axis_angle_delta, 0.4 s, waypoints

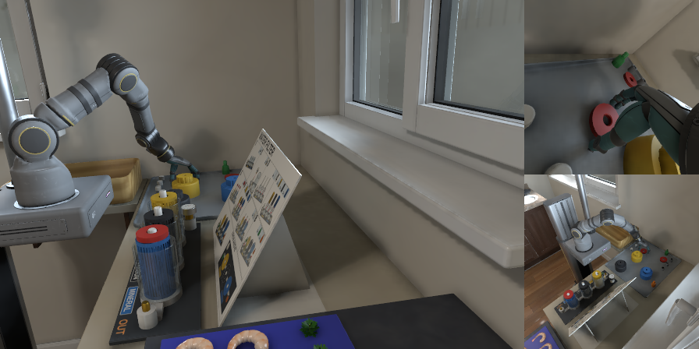R 375 380 16, 0 0 -100, 97 26 0, 71, tips 13 -2 104, 18 81 105, 4 81 105. Base. Camera 484 -1009 449, 12 95 -29, 99 -14 -5

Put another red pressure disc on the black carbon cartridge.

position: 0.0 0.0 0.0; rotation: -0.28 -0.53 0.80 0.2; gripper: 4.7; thumb: 0.0 1.1 0.0; index: 0.0 -1.0 0.0; middle: 0.0 -1.1 0.0
base: 0.0 0.0 0.0
